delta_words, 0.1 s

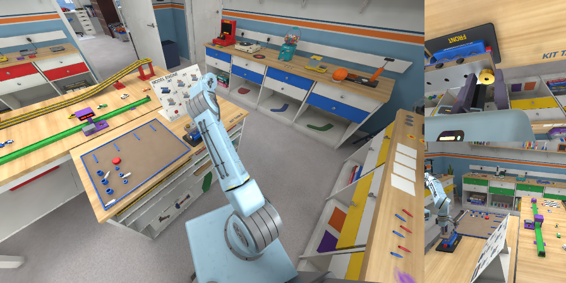R -23 555 753, 0 100 0, 69 0 72, 33. Base. Camera 696, 0 75 66, 100 0 0

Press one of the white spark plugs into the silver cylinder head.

R up 8 B500500500
